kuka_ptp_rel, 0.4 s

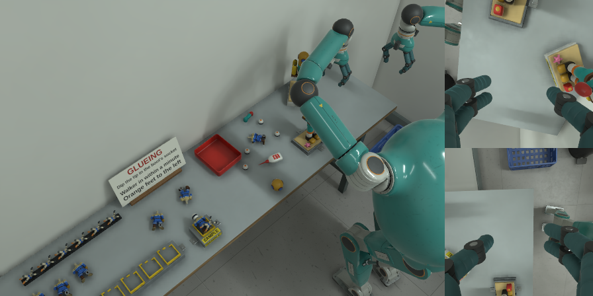R joints 147 87 -85 115 -59 101 53, 419 -238 238, -1 -2 -100, -99 -15 1, 61, tips 0 -40 146, 12 38 147, -12 39 147. L joints 138 40 -75 78 -71 101 91, 519 -8 214, 0 0 -100, 94 34 0, 66, tips 0 43 146, 12 -41 147, -12 -41 147. Torso joints 338. Base. Camera -356 1027 1475, 52 -31 -80, -54 -84 -3

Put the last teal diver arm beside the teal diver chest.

R: PTP_REL {A1 0.00, A2 0.06, A3 0.01, A4 0.03, A5 0.00, A6 0.00, A7 -0.02}
R: GRIP(61.3)
L: PTP_REL {A1 -5.05, A2 9.10, A3 -3.53, A4 0.88, A5 -2.76, A6 -3.33, A7 15.03}
L: GRIP(68.6)
